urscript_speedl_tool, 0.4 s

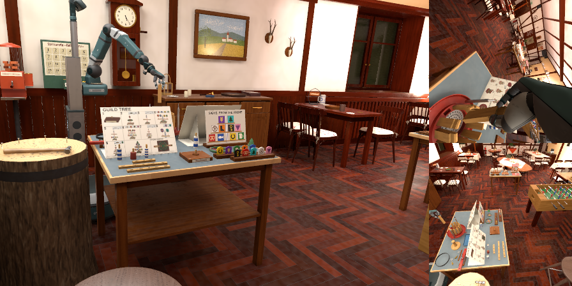R -398 192 2352, 12 88 -45, 97 -1 24, 9, tips 15 30 124, 15 64 125, 7 45 64. Base. Camera 1311, 1 25 97, 100 -5 0

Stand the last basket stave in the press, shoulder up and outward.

speedl(in_tool([0.015, 0.119, 0.128, 0.25, 0.20, -0.14]), a=5)
rq_move(255)
set_thumb([0.000, 0.000, 0.000])
set_index([0.000, 0.000, 0.000])
set_middle([0.000, 0.000, 0.000])
set_base([0.000, 0.000, 0.000])
